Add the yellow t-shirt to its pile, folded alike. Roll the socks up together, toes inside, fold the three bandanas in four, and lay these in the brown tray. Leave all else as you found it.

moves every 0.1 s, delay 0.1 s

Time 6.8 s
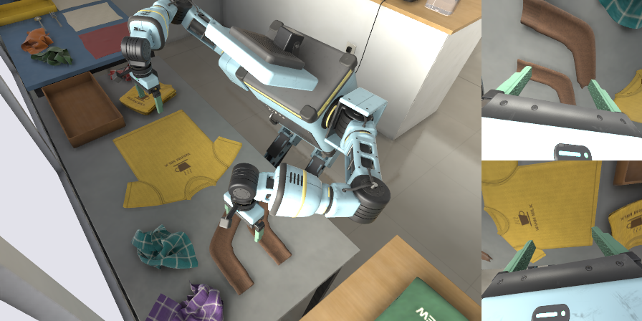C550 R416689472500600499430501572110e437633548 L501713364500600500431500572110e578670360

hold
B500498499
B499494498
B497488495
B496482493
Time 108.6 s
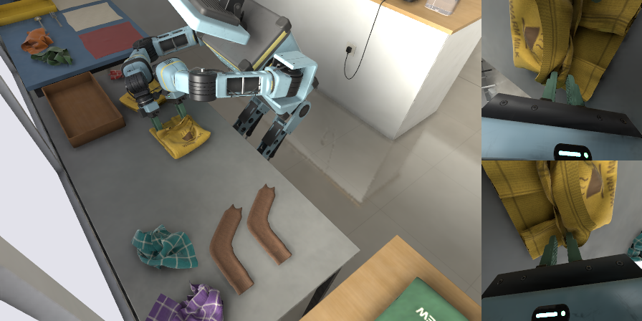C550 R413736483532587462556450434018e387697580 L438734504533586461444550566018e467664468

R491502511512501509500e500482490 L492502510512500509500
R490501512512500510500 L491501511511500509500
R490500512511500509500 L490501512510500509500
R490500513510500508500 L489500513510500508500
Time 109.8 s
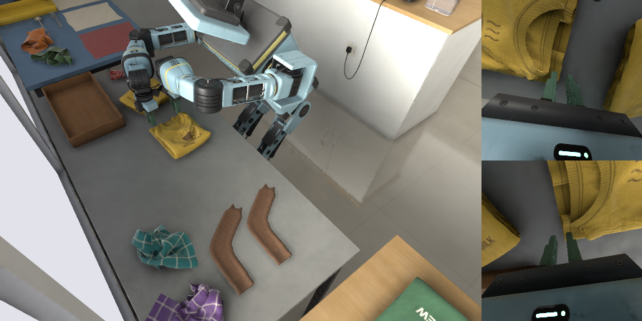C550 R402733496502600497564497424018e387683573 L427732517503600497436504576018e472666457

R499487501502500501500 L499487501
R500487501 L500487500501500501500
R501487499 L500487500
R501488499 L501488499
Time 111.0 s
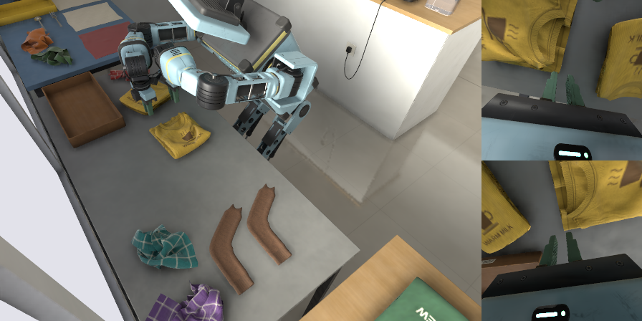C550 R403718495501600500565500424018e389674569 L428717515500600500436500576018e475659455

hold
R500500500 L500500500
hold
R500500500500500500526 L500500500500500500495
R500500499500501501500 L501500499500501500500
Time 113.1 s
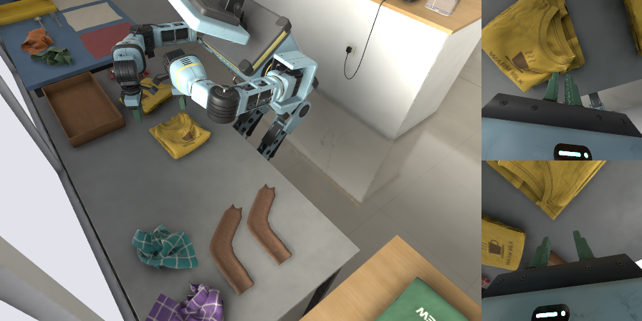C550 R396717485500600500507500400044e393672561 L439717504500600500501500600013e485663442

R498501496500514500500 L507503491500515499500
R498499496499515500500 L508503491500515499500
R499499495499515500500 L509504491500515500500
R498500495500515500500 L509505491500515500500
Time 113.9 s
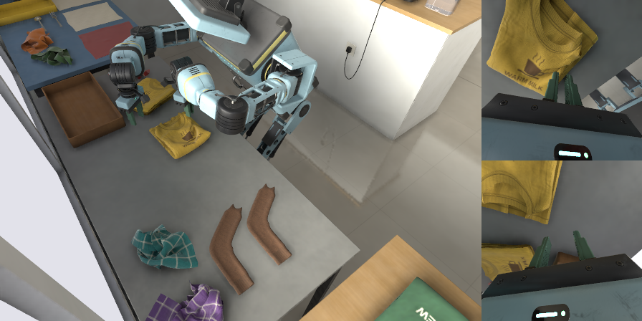C550 R394717481500600500463500407044e396672557 L446721497500600500545500589013e492668435

R500500497500515501500e502496498 L503509496500514500500e505504496
R500500498500514500500 L502511498500514500500
R501500498500513500500 L502514499500512500500
R502501498500511500500 L500517500500510500500
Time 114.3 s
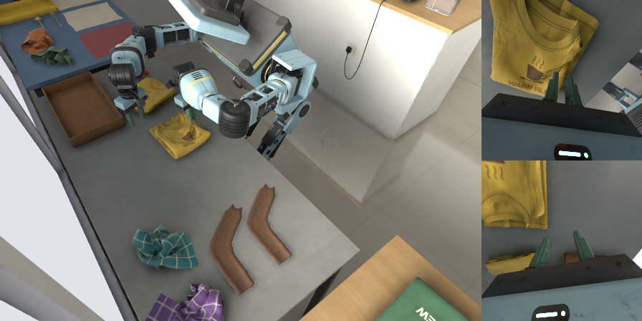C550 R395717480499600500443500418044e396671556 L448725495500600500564500577013e494670433

R502500498500510500500 L499519501500510500500
R502500499500509500500 L498517503500508500500
R502500499500508500500 L498512504500506500500
R502500498500506500500 L495507507
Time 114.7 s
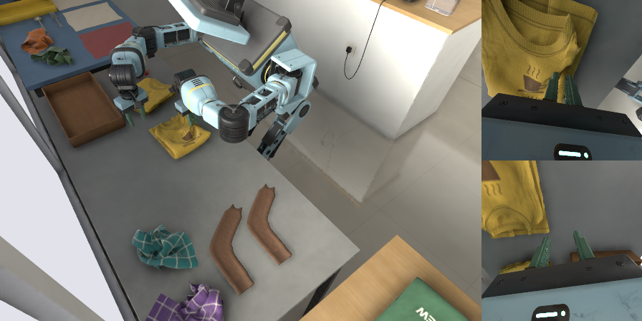C550 R395717479499600500430500428044e397672555 L447733496500600500575500567013e493675433

R502500498500505500500 L492505510
R501500499500504500500 L490503511
R501500499500503500500 L491502511
L493501508
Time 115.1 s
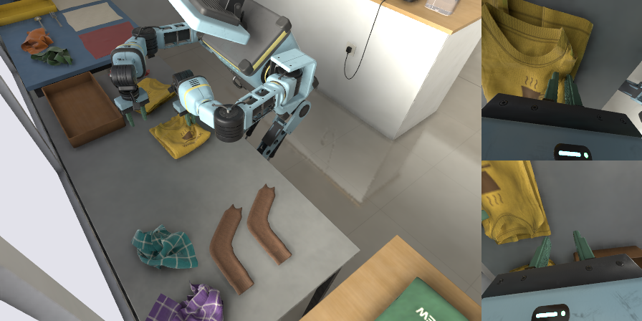C550 R396717478500600500425500434044e398672554 L444735499500600500576500565013e489676436

R500500499500501500500 L496500504
L498500502
hold
hold
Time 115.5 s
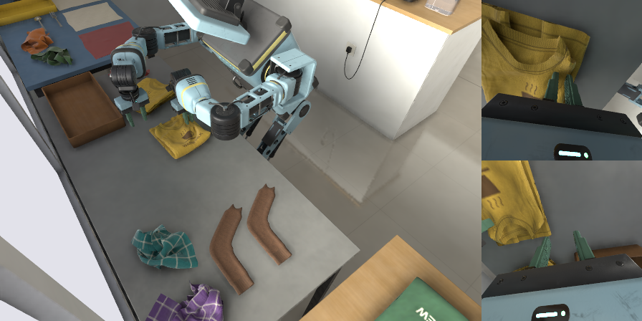C550 R396717478500600501423500436044e398672554 L442735502500600500576500565013e486677438

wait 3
L500500501
L499500502
L497500504
L495500505
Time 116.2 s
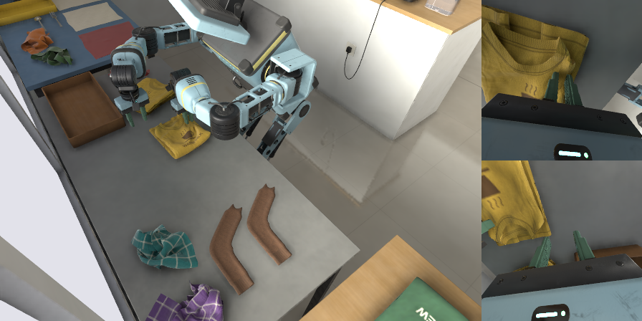C550 R396717478500600501423500436044e398672554 L442735502500600500576500565013e486677439

L493501507
L493501509
L492501510e491496510
L492500510e491497510
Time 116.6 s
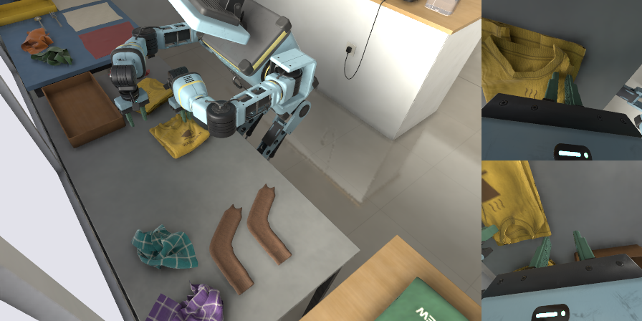C550 R396717478500600501423500436044e398672554 L439736505500600500576500565013e483677441

L492500510500501500500e492499509
L492500510
L491500510
L491500511
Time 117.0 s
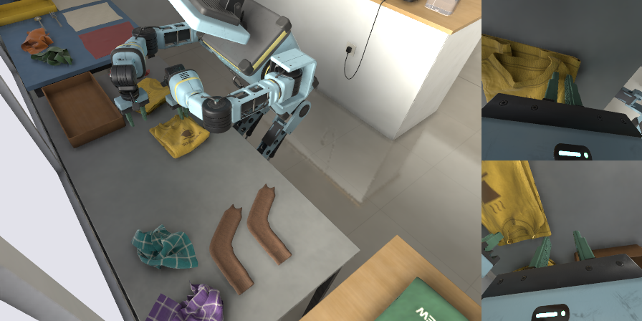C550 R396717478500600501423500436044e398671554 L435736510501600500577500564013e479676446

L491499511
L492499511
L493499509
L494498507
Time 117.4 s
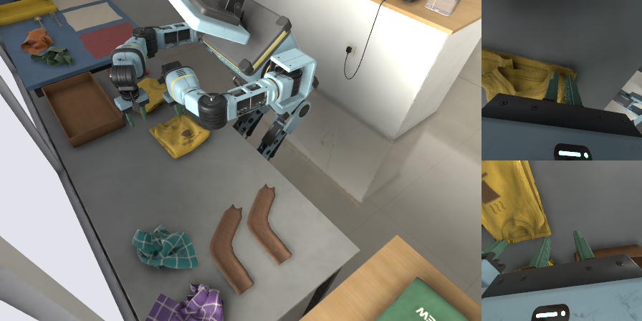C550 R396717478500600501423500436044e398672554 L432735514501600500577500564013e475677450

L496494506
L497490506
L498487505
L499486504500500500531
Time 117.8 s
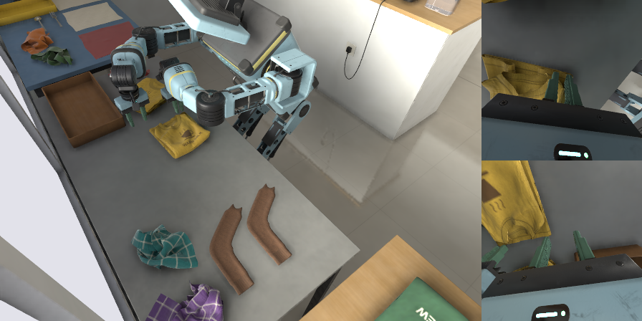C550 R396717478500600501423500436044e398672554 L430732517500600500577500564013e473676453

L500486503
L501487502
L502488501
L503488500
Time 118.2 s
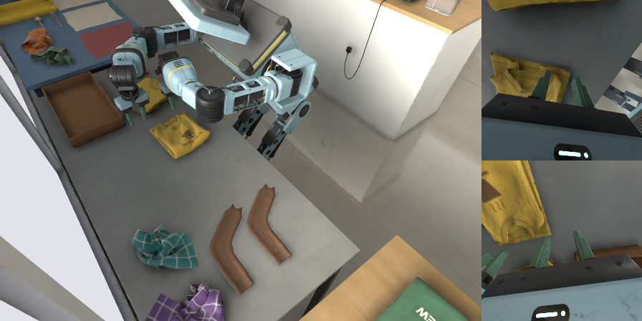C550 R396717478500600501423500436044e398672554 L430727518500600500577500564045e473673454

L504488498
L505489497e504490496
L506490496
L506490495
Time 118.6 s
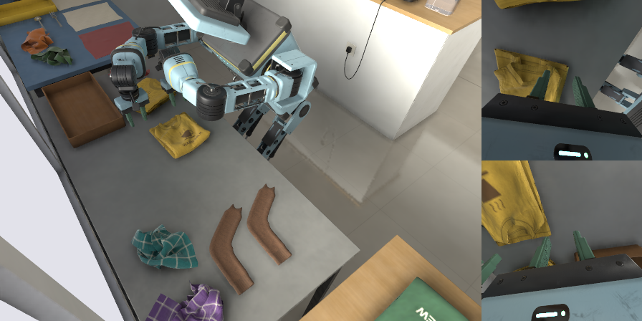C550 R396717478500600501423500436044e398672554 L432722517500600500577500564044e474669453

L506491495
L505493496
L503495497
L502497498
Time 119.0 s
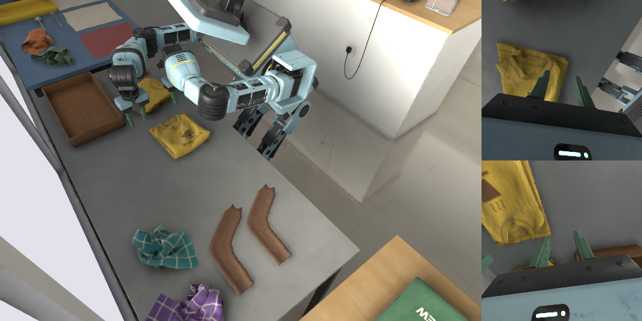C550 R396717478500600500423500436044e398672554 L434718515500600500577500564044e476667451

hold
hold
hold
R502501501500500500491 L501501499500500501497
R505503501500500499500 L502501498
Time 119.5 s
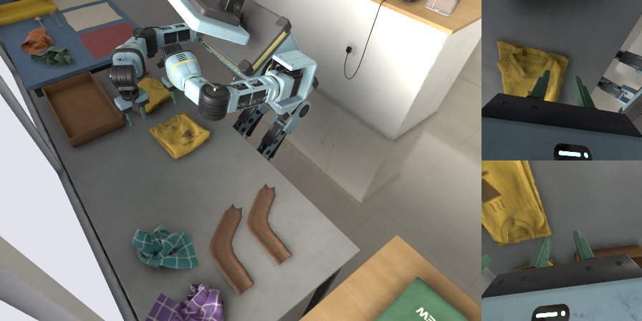C550 R396717478500600501423500436044e398672554 L435718515500600500577500564044e476667450

R508505502501500498500 L504503497499500502500
R511507503502500497500 L506505495498500503500
R514510504503500496500 L507507493497500504500
R516512504504500495500e501506499 L508509492496499504500
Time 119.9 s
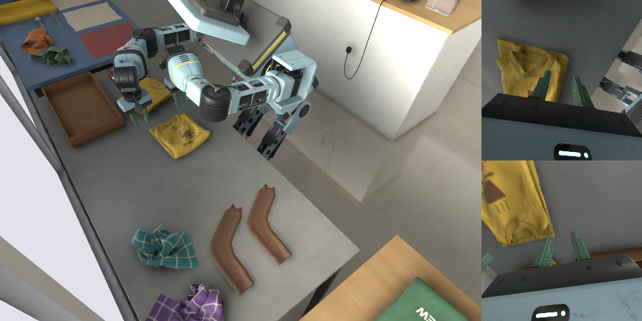C550 R400719479502600502423503436035e397673554 L436719514497600498577503564041e478667449

R516515504504500495500e501506499 L507511493496499505500
R514516504504499495500 L506513493496500505500
R512517504503499496500 L505515494497500504500
R510517503502500497500 L504515495498500502500
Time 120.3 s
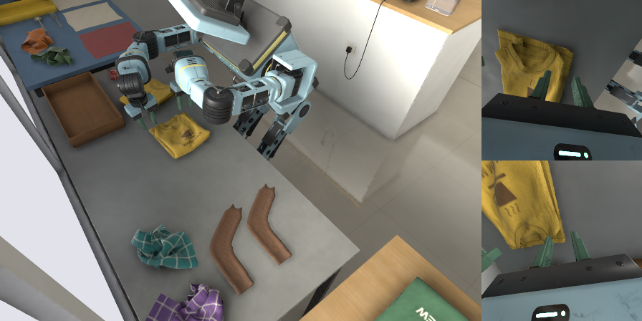C550 R406725481509599508424512436035e398676553 L439724511490599492576512564041e480667446

R507516502 L503514497499500501500
R505513501 L502513498
R503509501 L501510499
R501505501 L500506500
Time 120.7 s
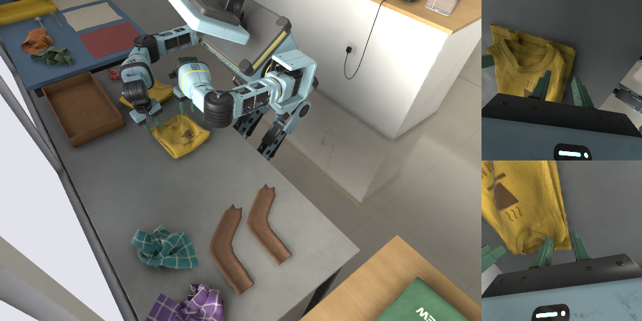C550 R410731482512599510425515436035e398681553 L441730509488599490575515564041e480670445

hold
R500501500 L500501500
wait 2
R500501500 L500501500
R500503500 L499503500
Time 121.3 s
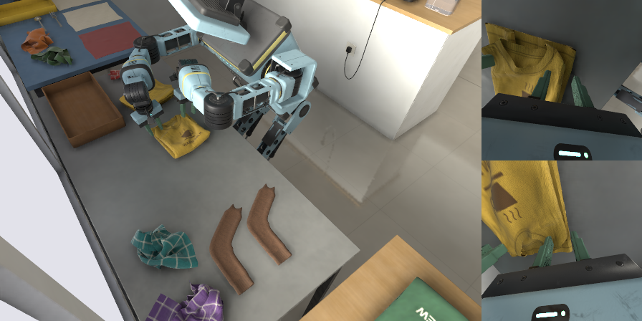C550 R410733482512599510425515436035e398682553 L441731509488599491575515564041e480671445

R501507500 L499507500499500500500
R501510499 L499510500
R501512499 L499512500
R501511499 L499511500
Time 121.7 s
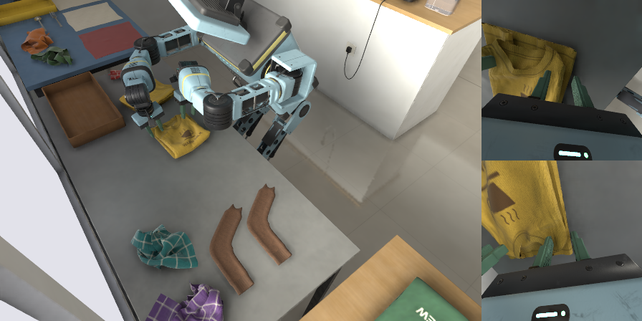C550 R410736482512599510425515436035e398683553 L440734509488599490575516564041e480673445

R501508500 L499508500
R501505500 L499505500
hold
hold
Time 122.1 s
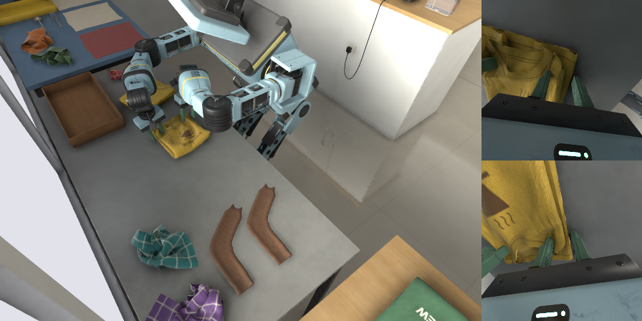C550 R411739482512599510425515436035e398685553 L440738509488599490575516564041e479675445

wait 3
R500502500 L500502500
R500503500
R500503501 L500503500
R500503500
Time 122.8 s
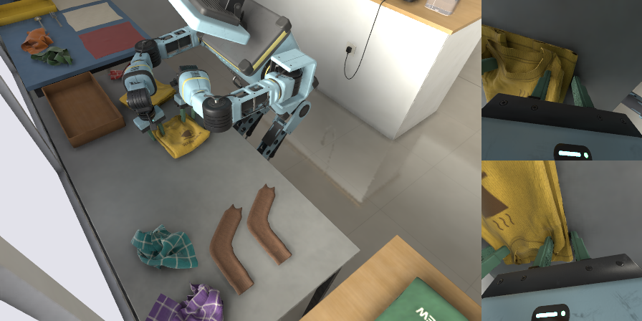C550 R411740482512599510425515436035e398686553 L440738509488599490575516564041e479675445

L500503500
hold
R500502500
L499501499
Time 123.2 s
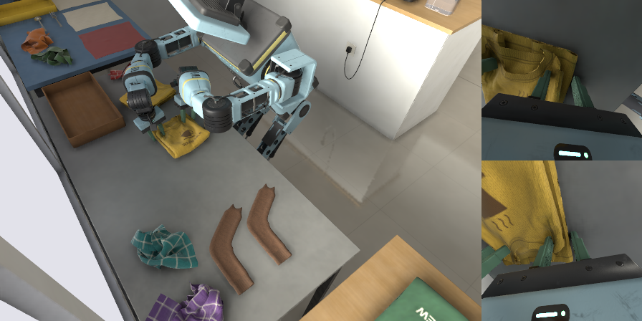C550 R411741482512599510425515436035e398686553 L440739509488599490575516564041e479676445

L499502499
R500502500
hold
R501502501500500500496 L500502500500500500495
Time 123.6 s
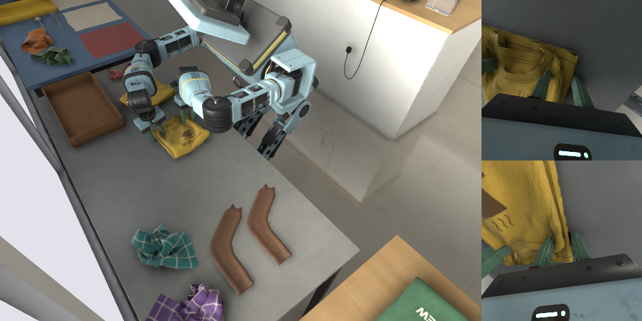C550 R411741482512599510425515436035e398686553 L440739509488599490575516564041e479676445

R501503501 L499502499
R501503501500500500496 L499502499500500499496
R501502501500500500497 L499502499
R501502501500500500496 L499502499500500499496
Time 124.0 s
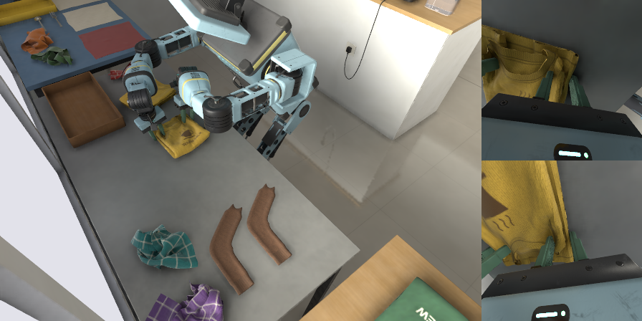C550 R411741482512599510425516436029e398686553 L439739509488599489575516564033e479676445

R501503501500500500496 L499502498
R501503501500500501496 L499503499500500500496
R500503501500500501496 L499502499
R500503501500500500496 L499502499501501499496
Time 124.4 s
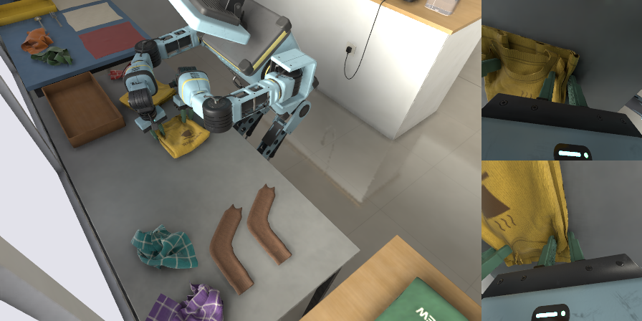C550 R412741483512599510425516436022e397686553 L439739508487599489575517564026e479676445

R501503501500500500496 L498503498
R501503501500500500496 L499503499500500499496
R500503501500500500496 L499502499
R500503500500500500496 L499502499500500500496
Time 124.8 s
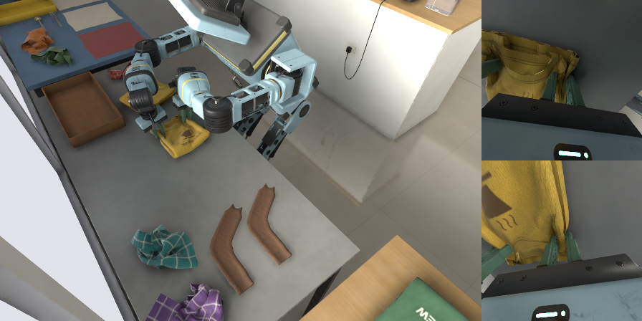C550 R412741483512599510425516436016e397686554 L438739508488599489575516564019e479676445

R500503500500500501496
R499503500500500501496 L500503499500500499496
R499503500500500500497
R499503500500501500497 L500503499501500500496
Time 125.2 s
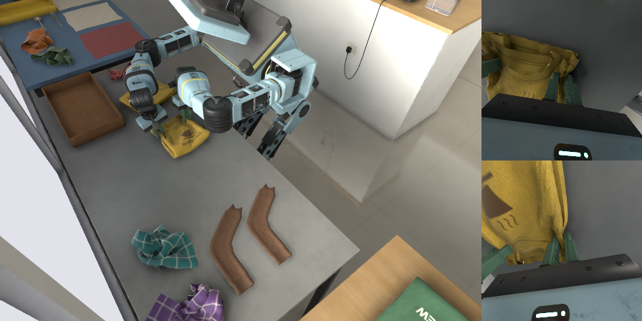C550 R413740483512599510425516436011e397686554 L438739508488599489575516564014e479676445

hold
R499503500500500500497 L500503500500500499497
hold
L500503499500500499497
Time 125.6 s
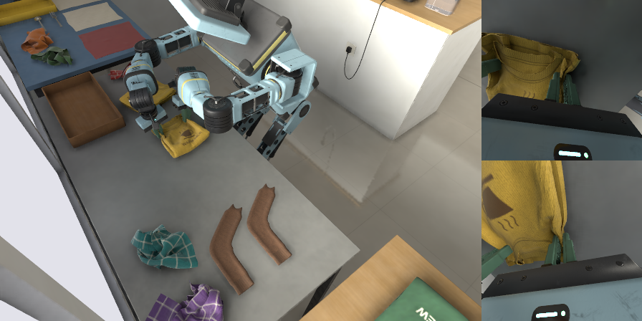C550 R413740483513599510425516436007e397686554 L438739508488599489575516564009e480676445

R499503500 L501503499
hold
L501503500
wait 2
R499502500 L501502500
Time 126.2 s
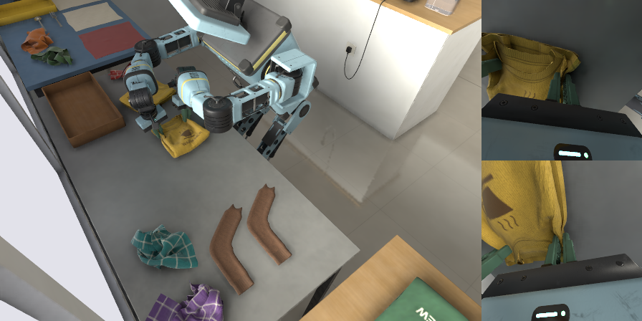C550 R413740483513599510425516436007e397686554 L438739507488599489575516564008e480676445

R499500500 L501501500499500499500
R499497500499500500500 L501498500499500498500
R500494500498500499500 L501495500499500498500
R500491500497500498500 L500491500498500498500
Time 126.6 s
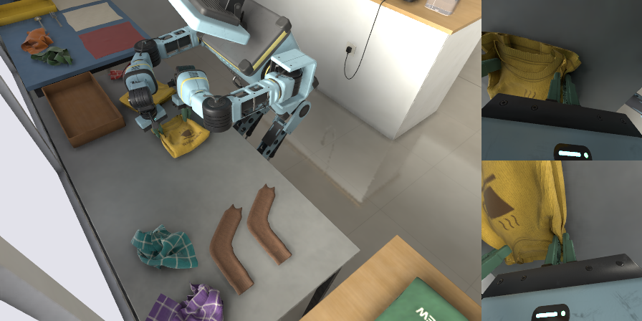C550 R412739483513599509425516436006e397686554 L438738507489599488575516564007e479675445

R500488500497500497500 L500488500497500497500
R500486500496500497500 L501487499496501497500
R501486499496501497500 L501486499495501496500
R501487499495501496500 L501486499495501496500
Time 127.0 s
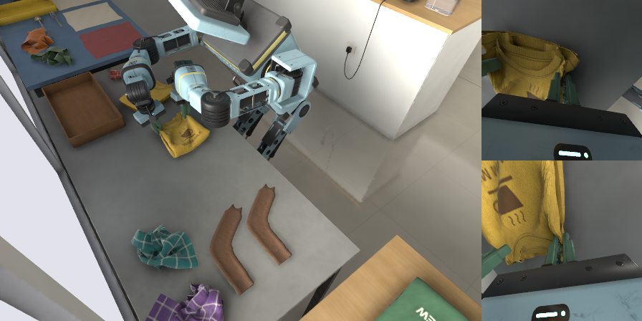C550 R413734483517598504425515435006e395685557 L438733507493598484577516562007e478672447

R501487499495501496500 L501486499495501496500
R500487499495501496500 L501487498495501496500
R500487499495501496500 L501488498495501496500
R500489499495501496500 L501490498495501496500
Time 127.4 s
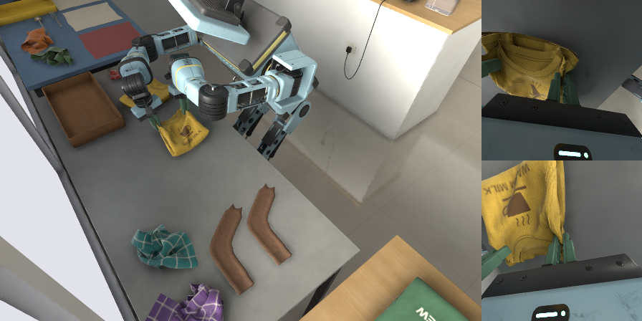C550 R413728482523597496425515436006e393684560 L439727506499597476579516560007e476668451

R501492499496501497500 L501491498496501497500
R500494499498500498500 L501494498
R500496499499500499500 L500496499499500499500
hold
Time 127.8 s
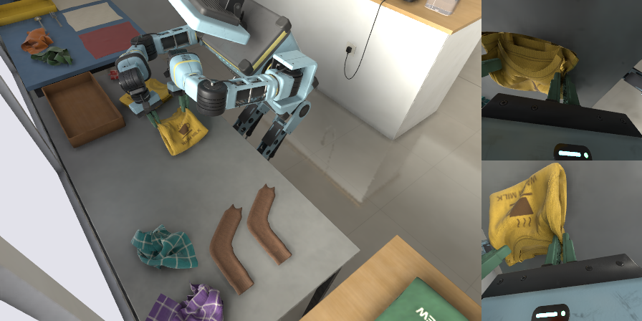C550 R413725482527596491425515436006e392684562 L439724506502596472580515558007e475665453

hold
hold
hold
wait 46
R499498501499501499500 L500499499499501500500e501493501
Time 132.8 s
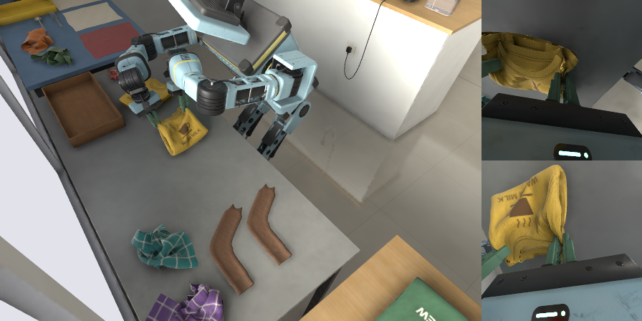C550 R413725482527596491425515436006e392684562 L439723506503596472580515558007e475665454

R498496501499502499500 L500497499498502499500e501486504
R497493502497503498500 L499493499497504498500e501483506
R496490503496505497500 L499490499497505498500e501483507
R493487504495507496500 L499487498495507497500e500485508
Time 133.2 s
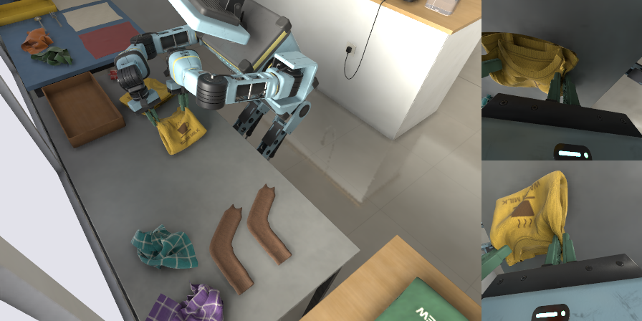C550 R412722483529595487423515438006e391684564 L439721505503595468582515555007e475660455

R492485504494508496500 L498484496494508497500e500482511
R492484505493509496500 L497484495493509496500e502476513
R492484505493509496500 L497484495493510496500e502479512
R492484506493510496500 L498485495493510497500
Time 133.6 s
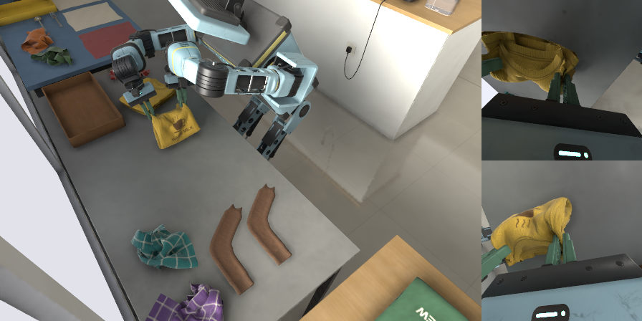C550 R408716484532591475417514447006e388684571 L438715503504591459589515542007e475652460

R492485506494511497500e494498520 L497485494494510498500
R492486506494511498500e494495522 L496485495494511498500
R491486506494511498500e495497520 L496486494494511498500
R491487507495511498500 L496487494495511498500
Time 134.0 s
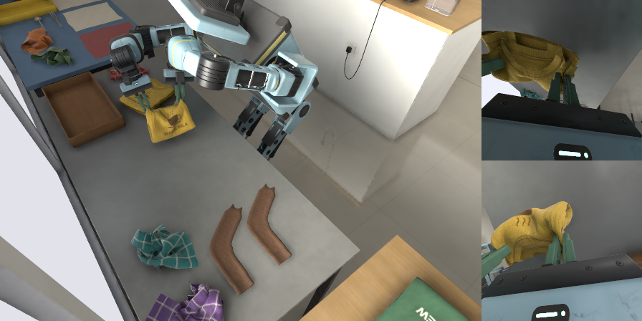C550 R405709487530587462410514460006e385683580 L437709501500587451595515526007e476647463

R491487507495511498500 L496487493495511498500
R491487506494511498500 L496487493494512499500
R491487506495511499500 L496487493494512499500
R492487507495511500500 L495487493495511499500
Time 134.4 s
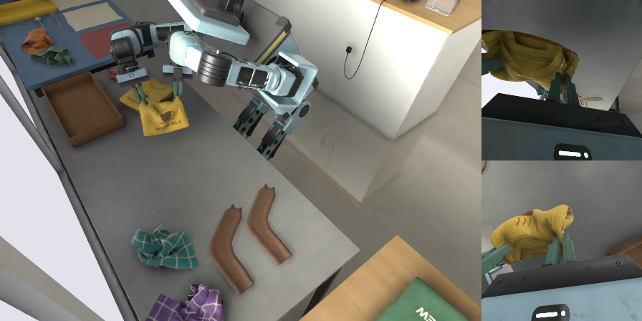C550 R400704490525583450404514474006e383683588 L435703498493583445599514508007e477644463

R493487507495511500500 L494488493495511500500
R493488507495512500500 L494488493495511500500
R493488507495512500500 L494488493495512500500
R493488507495511500500 L493488493495512500500
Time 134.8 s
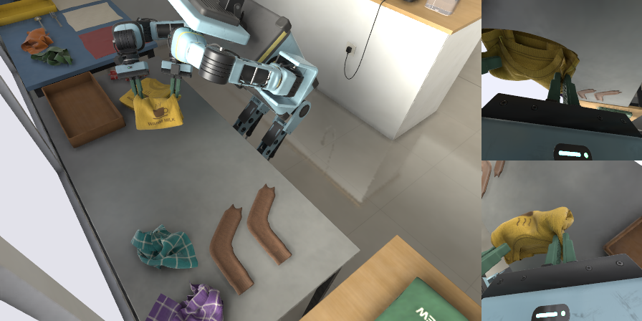C550 R397698493516579441401512490006e383682596 L432698495484579441599513491007e480641462

R494487507495511500497 L493487493495512500500e509490496
R494487507495512500500 L493486493496511501500
R494486507495512501505 L493486493496511501500
R494486507496512501500e501491512 L492486493496512501500e506501490
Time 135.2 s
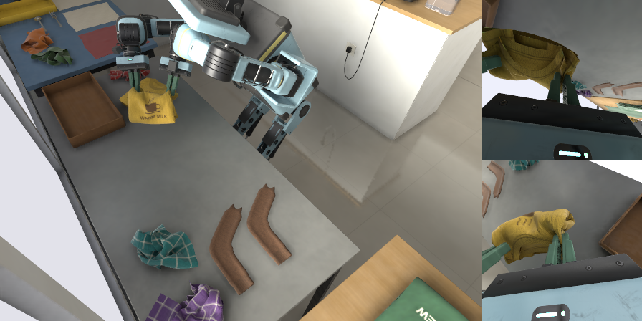C550 R394692496505574433401512506006e383681602 L429692492473575439595513473007e483637460

R495486507496512501500 L491487492496512501500e504506487
R495488507496512502500 L491489492496512501500e504506488
R495491507496512502500 L491491493495512502500e505506488
R495494507496512502500 L491494494496512502500e505506489
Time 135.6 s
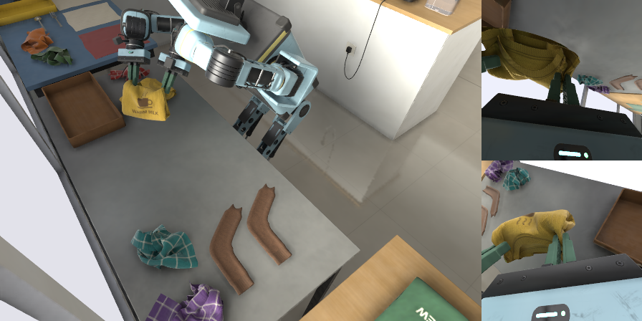C550 R392687499491570429403511523006e383678607 L426686489461570441589512455007e486638456

R496496506496511502500 L491497494496511502500
R496498506496511502500 L490499493496511502500
R496499507496512502500 L490500493496512502500
R496499507496512502500 L490499494497512502500
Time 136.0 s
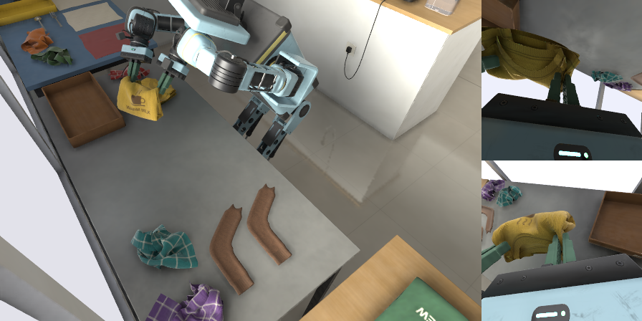C550 R390685502477565428408510539006e383677610 L421685486449566444579511440007e488640451

R497499506497511502500 L490499494497511502500
R498499505498510502500 L491499494497509502500
R499499503498508502500 L493500496498508502500
R499499502498505501500 L495500497499505501500
